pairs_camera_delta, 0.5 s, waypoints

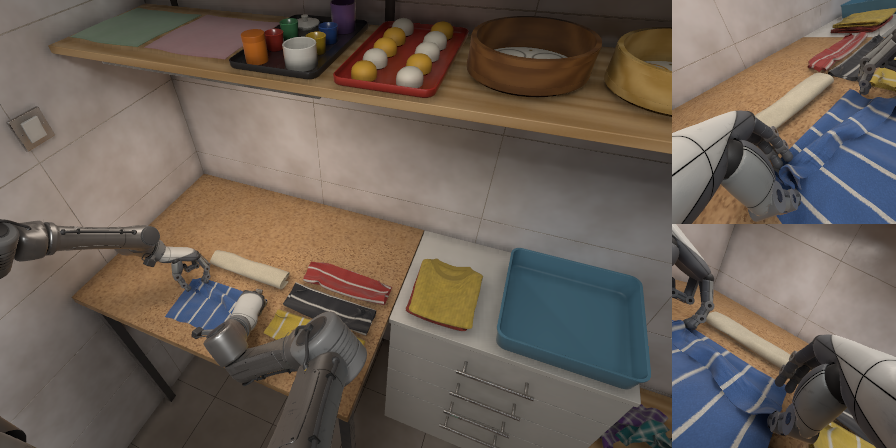R -239 248 1166, 0 38 93, 27 -89 37, 34, tips 14 26 134, 26 75 135, 7 76 135, -11 43 71. L -426 179 1252, 19 87 46, -73 44 -52, 36, tips 14 -24 134, 26 -77 135, 7 -77 136, -11 -44 71. Base. Camera 1806, -5 -72 -69

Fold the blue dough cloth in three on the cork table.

R: position x=-2 y=+1 z=-4 rotation rx=-0.8 ry=-0.3 rz=+0.4 grip=-1 thumb thumb_x=+0 thumb_y=+0 thumb_z=-1 index index_x=+0 index_y=+0 index_z=+0 middle middle_x=+0 middle_y=+0 middle_z=+0 ring ring_x=+0 ring_y=+0 ring_z=+0 | L: position x=-2 y=-3 z=-6 rotation rx=+0.5 ry=+0.1 rz=-0.1 thumb thumb_x=+0 thumb_y=+0 thumb_z=+0 index index_x=+0 index_y=+0 index_z=+0 middle middle_x=+0 middle_y=+0 middle_z=+0 ring ring_x=+0 ring_y=+0 ring_z=+0 | base forward=+0 left=-1 turn_left=+0.0
